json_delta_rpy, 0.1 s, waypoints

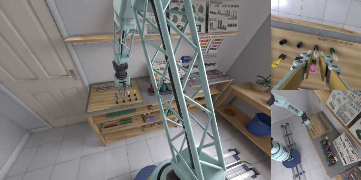R 721 151 137, 17 1 -98, -5 100 0, 21. Camera 61 189 744, 74 -18 -65, -24 -97 0

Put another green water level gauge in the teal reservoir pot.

{"arm": {"position": {"x": -0.4, "y": 0.4, "z": -27.4}, "rotation": {"roll": 0.3, "pitch": -0.1, "yaw": -0.1}}}
